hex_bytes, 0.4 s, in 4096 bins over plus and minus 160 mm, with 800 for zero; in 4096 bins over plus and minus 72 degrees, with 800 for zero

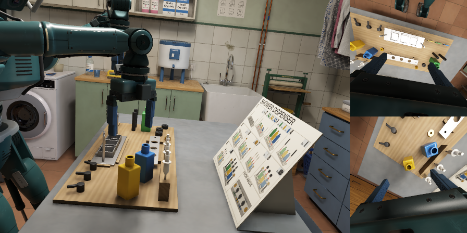R -89 217 669, 1 100 -1, 64 0 77, 110. L -197 100 1005, 0 100 0, -3 0 100, 110. Base. Camera 426, 3 26 97, 99 -10 0

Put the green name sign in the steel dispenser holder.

7FD8037F980480080200080D84A8588008007B95D1800800800
